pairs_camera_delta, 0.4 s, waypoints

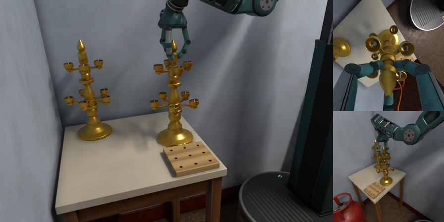R 24 -199 919, 3 92 40, 65 28 -71, 24, tips 0 -21 151, 17 10 151, -18 10 151. Base. Camera 1252, -3 -91 -41

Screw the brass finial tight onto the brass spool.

position x=-1 y=+2 z=+2 rotation rx=+1.7 ry=+36.3 rz=+16.0 grip=-16 thumb thumb_x=+0 thumb_y=+22 thumb_z=-12 index index_x=-26 index_y=-15 index_z=-17 middle middle_x=+28 middle_y=-17 middle_z=-19 | base forward=+0 left=+0 turn_left=+0.0
